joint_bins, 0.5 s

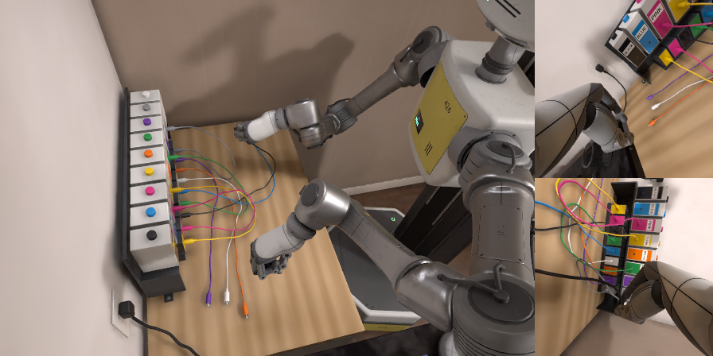R joints 29 12 -42 115 -21 -85 -17, 643 -99 172, 61 -57 -55, 69 73 2, 1, tips 17 39 135, 17 62 136, 7 49 68, -11 46 60. L joints 90 86 -110 139 42 -77 96, 538 370 196, -7 25 -97, -96 -27 0, 12, tips 15 -31 134, 16 -70 136, 6 -47 80, -11 -43 71. Torso joints 644. Base. Camera 568 691 966, -2 -61 -79, -100 -3 4

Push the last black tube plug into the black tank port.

150 128 99 125 165 156 125 0 129 133 125 129 123 125 128 128 128 128 128 128 128 128 128 128 127 128 128 28 128 128 128 128 128 128 128 128 128 128 128 128 129 128 128 128
